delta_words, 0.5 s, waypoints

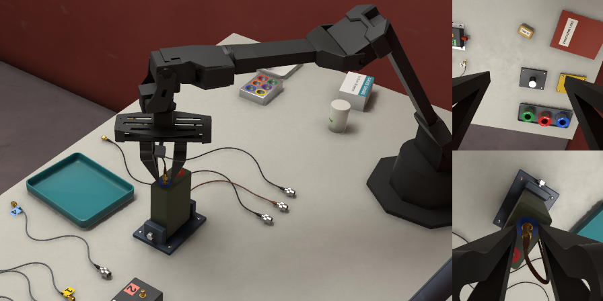R -53 781 960, 3 100 2, -100 3 -2, 19. L -300 615 437, 6 100 4, -48 7 -88, 66. Camera 1734, 4 60 80, 100 -6 0

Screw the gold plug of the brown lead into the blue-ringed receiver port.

R left 2 tipnear 2 ccw 59 L right 0 tipaway 0
